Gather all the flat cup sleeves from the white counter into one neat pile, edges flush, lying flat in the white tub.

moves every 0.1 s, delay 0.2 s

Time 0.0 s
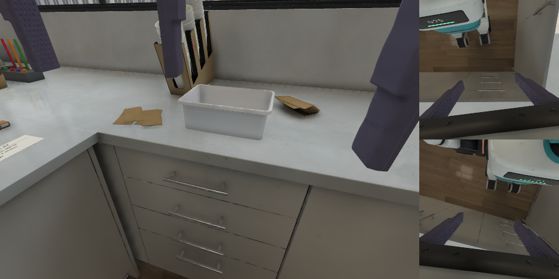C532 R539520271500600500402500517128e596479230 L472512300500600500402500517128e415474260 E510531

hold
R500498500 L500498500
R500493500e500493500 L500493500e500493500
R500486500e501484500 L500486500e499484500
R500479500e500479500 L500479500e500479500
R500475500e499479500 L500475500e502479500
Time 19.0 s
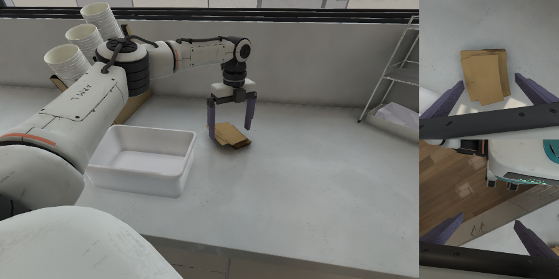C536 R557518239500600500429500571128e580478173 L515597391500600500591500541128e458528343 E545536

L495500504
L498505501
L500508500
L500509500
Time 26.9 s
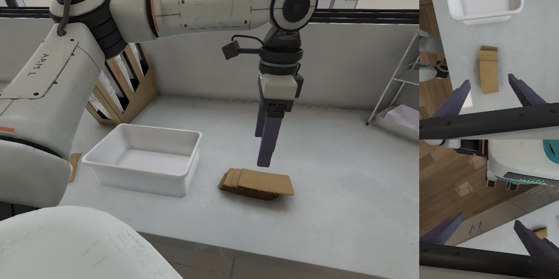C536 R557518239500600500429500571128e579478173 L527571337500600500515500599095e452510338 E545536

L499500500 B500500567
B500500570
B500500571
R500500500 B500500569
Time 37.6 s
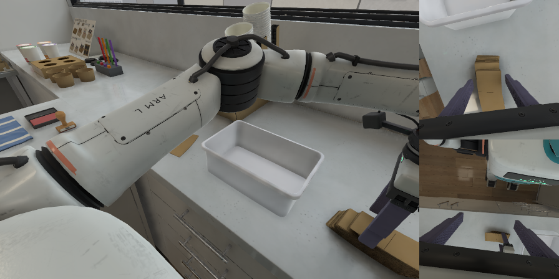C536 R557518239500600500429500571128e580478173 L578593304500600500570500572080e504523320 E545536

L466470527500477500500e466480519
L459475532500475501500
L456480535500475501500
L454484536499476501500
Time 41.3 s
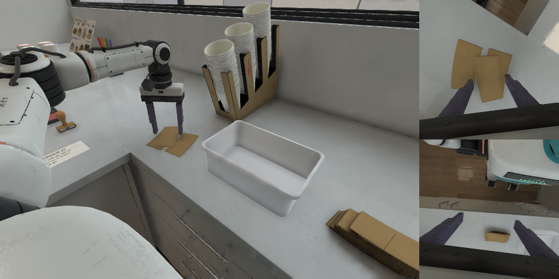C536 R557518239500600500429500571128e580478173 L460601397500600499400500506080e417533336 E545536

L500503500
hold
L500502500500501500500
L500502500500501500482
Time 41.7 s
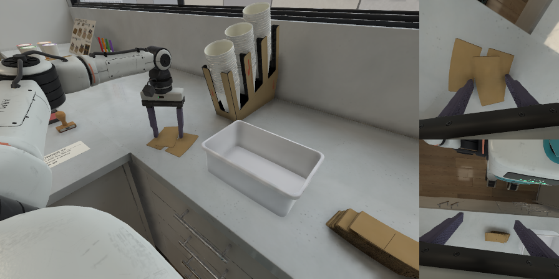C536 R557518239500600500429500571128e580478173 L460604397500600500400500506080e417533336 E545536

hold
hold
hold
hold
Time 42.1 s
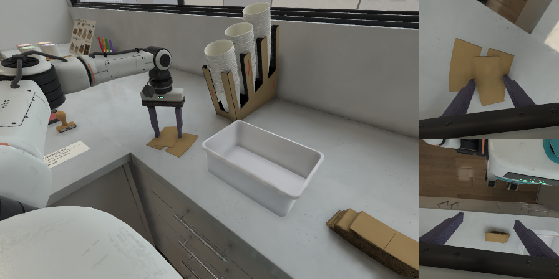C536 R557518239500600500429500571128e580478173 L460604397500600500400500506064e417533336 E545536

L500499500
L500495500
L500489500
L500486500
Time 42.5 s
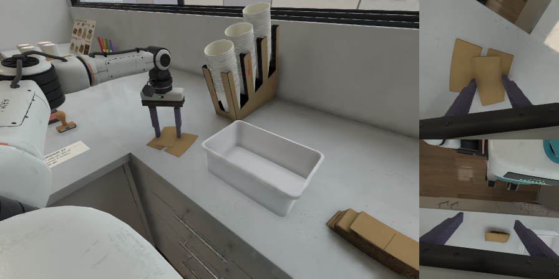C536 R557518239500600500429500571128e580478173 L460603397500600500400500506065e417533336 E545536

L500491500
hold
hold
L500499500
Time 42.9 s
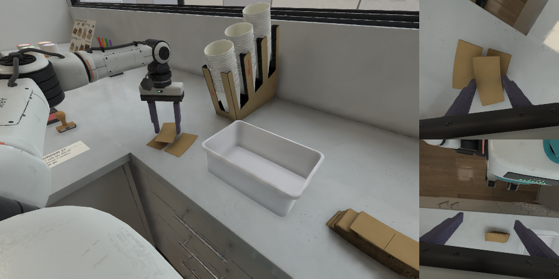C536 R557518239500600500429500571128e580478173 L460599397500600500400500506065e417532336 E545536

L500498500
L501494500500502500500
L502488498500504500500e501494500
L507478494500509500500e501491499
L514471489500514500500e503490500
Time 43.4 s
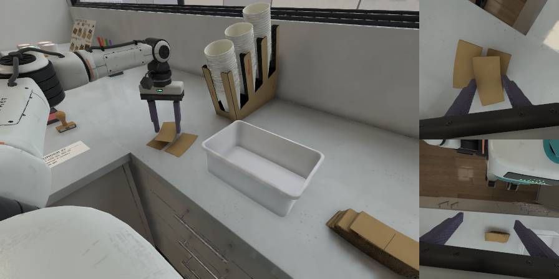C536 R557518239500600500429500571128e580478173 L460598397500600500400500508065e417532336 E545536

L525469480500518501500
L535469472500522500500
L540473467499523500500
L543478465499523500500
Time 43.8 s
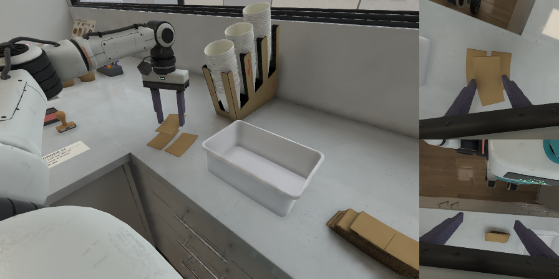C536 R557518239500600500429500571128e580478173 L467586392500600500404500527065e418528335 E545536

L546482464499523500500e519485504
L546486463499522500500e521484504
L547489462499521500500e524486504
L547491462499521499500e527487504
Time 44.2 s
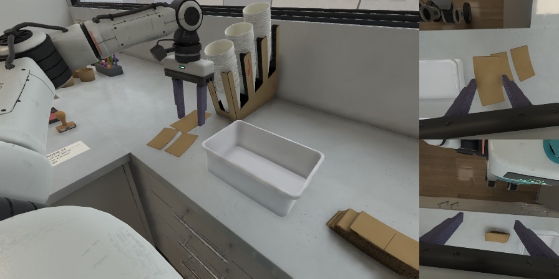C536 R557518239500600500429500571128e580478173 L486576376499600500420499560065e424523337 E545536

L547493463499522499500e530487503
L548495462499522499500e534487502
L548496462500521499500
L547497462500521500500
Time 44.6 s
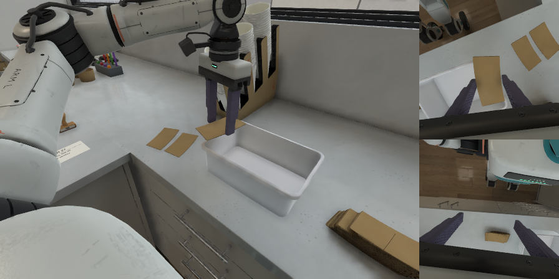C536 R557518239500600500429500571128e580478173 L507571359499600500444500583065e437516339 E545536

L547499462499521500500
L548501462499521499500e543492494
L548502462500521499500e543493491
L548503462500521499500e545496489
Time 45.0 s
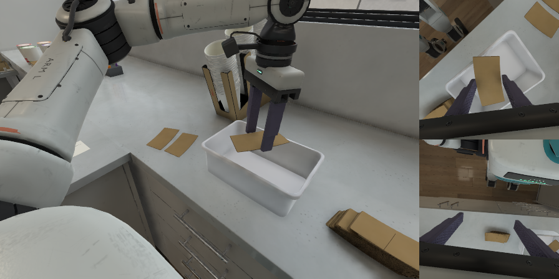C536 R557518239500600500429500571128e580478173 L529570342499600500475500597065e455512338 E545536

L547506462500521499500e546500487
L547508463500522499500e546503483
L547510463500522499500e547506480
L547512463500522499500e546508477
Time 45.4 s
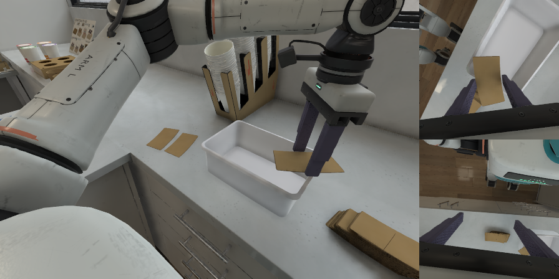C536 R557518239500600500429500571128e580478173 L550572325499600500508500600065e476510333 E545536

L546517464500524499500e545512474
L543521466500524499500e542516472
L537526471500523499500e534519475
L529529477500521499500e525519480
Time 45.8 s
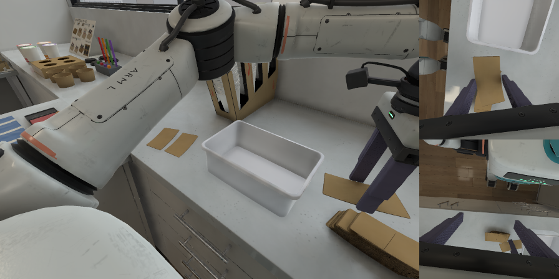C536 R557518239500600500429500571128e580478173 L571578308499600500542501591065e498514322 E545536

L518528487500516499500e515515488
L508525496500510499500e505513498
L502517500
L500510501500501499515
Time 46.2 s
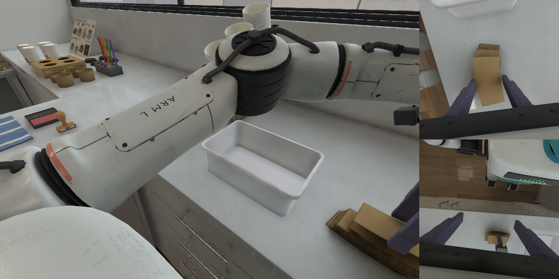C536 R557518239500600500429500571128e579478173 L584590297499600500568501573065e511522312 E545536

L500504501
L500502500
hold
hold
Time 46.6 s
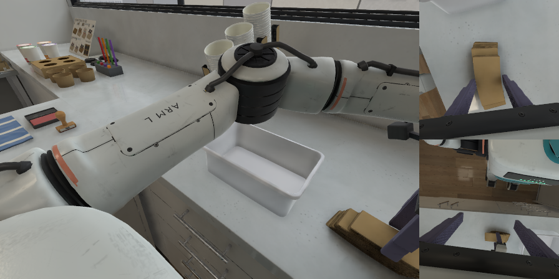C536 R557518239500600500429500571128e580478173 L584595297500600500571500570077e511525313 E545536

hold
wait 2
L500494501500499500500
L499487502500497500500
L493479506500493500500
